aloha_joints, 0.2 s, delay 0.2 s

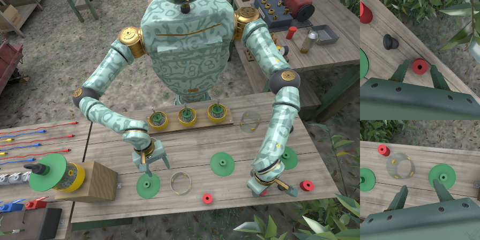R joints 88 43 -79 100 96 -91 -116, 586 -186 935, 35 13 -93, 34 -94 0, 66. L joints 93 16 -99 48 102 -83 -90, 688 205 850, 22 13 -97, 50 -86 0, 56. Torso joints 279. Base. Camera 758 -33 1581, -51 -7 -86, 8 99 -12
[1.618, 0.284, -1.731, 0.834, 1.786, -1.457, -1.571, 0.51, 1.534, 0.750, -1.378, 1.738, 1.671, -1.585, -2.032, 0.60, 0.279, 0.000, 0.000, 0.000]

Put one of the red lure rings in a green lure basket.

[1.623, 0.288, -1.730, 0.842, 1.789, -1.464, -1.566, 0.31, 1.533, 0.750, -1.378, 1.738, 1.671, -1.585, -2.032, 0.60, 0.279, 0.000, 0.000, 0.000]
